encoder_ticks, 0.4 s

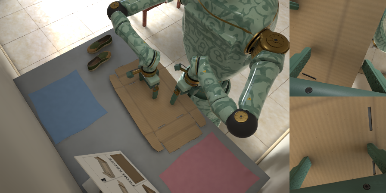R joints 91 21 -92 109 -137 107 -120, 437 -40 15, 0 0 -100, -11 -99 0, 110. L joints 97 30 -108 142 89 -106 54, 349 99 13, 26 -2 -97, -96 8 -26, 100. Torso joints 210. Base. Camera 830 430 926, -33 -41 -85, -80 60 2
3087,2288,1006,3288,488,3263,688,110,3157,2387,821,3664,3058,847,2667,100,210,0,0,2048

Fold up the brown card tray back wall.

3078,2282,994,3276,486,3260,683,110,3158,2390,825,3657,3060,852,2653,100,209,0,0,2048
